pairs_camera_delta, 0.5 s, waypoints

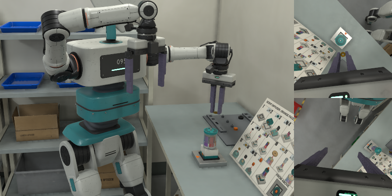R -4 -42 1228, -2 95 31, 78 -18 60, 128. L 295 53 1505, -2 95 32, -85 -18 49, 21. Base. Camera 1514, 1 -95 -31

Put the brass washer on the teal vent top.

R: position x=+0 y=+1 z=+0 rotation rx=+0.1 ry=+0.0 rz=+0.0 | L: position x=-25 y=+48 z=-33 rotation rx=-0.4 ry=+1.2 rz=+0.4 grip=-11 | base forward=+0 left=+0 turn_left=+0.0
